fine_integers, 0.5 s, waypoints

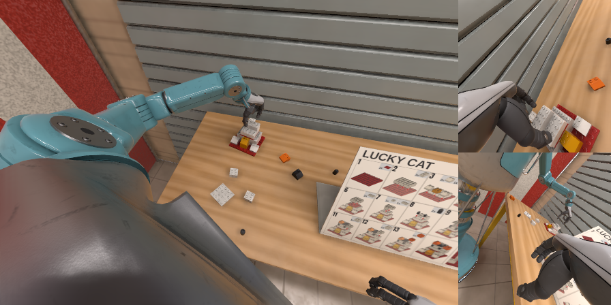R 343 -230 80, 3 17 -98, 17 97 17, 60, tips 15 10 125, 21 84 126, 4 85 125. L 555 353 140, 1 1 -100, -100 3 -1, 37, tips 15 -11 124, 15 -82 125, 6 -44 74. Base. Head 45 52. Camera 125 53 587, 43 43 -79, 71 -71 0
34318,-22963,8002,2702,31003,2721,5961,1515,955,12460,2115,8366,12564,405,8466,12539,55536,35305,14046,-21788,22437,1,3732,1535,-1067,12446,1531,-8223,12549,597,-4375,7387,0,0,0,7856,9085

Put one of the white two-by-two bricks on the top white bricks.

34318,-22972,7970,2702,31005,2706,5958,1467,945,12461,2112,8385,12565,405,8480,12539,43516,30509,12330,-13294,28490,-3,2732,1526,-1622,12443,1520,-7538,12550,570,-4386,7378,0,0,-1,7850,9085
